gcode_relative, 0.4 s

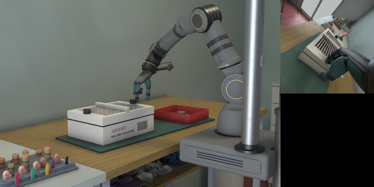R 450 39 125, 0 0 -100, 14 99 0, 25, tips 12 12 104, 14 62 105, 6 37 62. Base. Camera -517 1225 385, 63 -76 -15, -77 -63 -1

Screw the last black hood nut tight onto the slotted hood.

G91 G1 X4.0 Y7.7 Z-0.5 A0.3 B-0.1 C5.8 S32.0
M100 (index) -0.3 2.5 0.1
